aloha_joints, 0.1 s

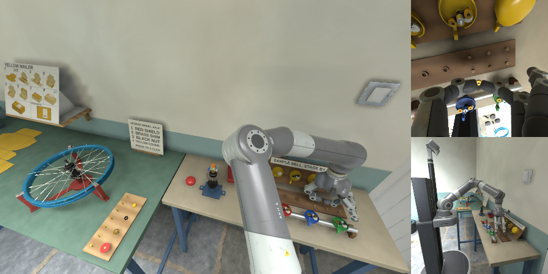R joints -32 57 -81 110 34 77 18, 512 -238 69, -3 -13 -99, -30 -95 13, 5, tips 0 -16 158, 30 106 170, 0 12 160, -30 107 170. Torso joints 653. Base. Camera 24 175 735, 76 17 -62, 22 -98 0
[-0.567, 0.989, -1.410, 1.915, 0.588, 1.349, 0.310, 0.03, 0.000, -0.016, 0.158, 0.030, 0.106, 0.170, 0.000, 0.012, 0.160, -0.030, 0.107, 0.170, 0.653, 0.000, 0.000, 0.000]

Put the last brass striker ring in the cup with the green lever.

[-0.529, 1.022, -1.489, 1.892, 0.532, 1.503, 0.508, 0.00, 0.000, -0.013, 0.156, 0.030, 0.101, 0.173, 0.000, 0.007, 0.158, -0.030, 0.101, 0.173, 0.653, 0.000, 0.000, 0.000]
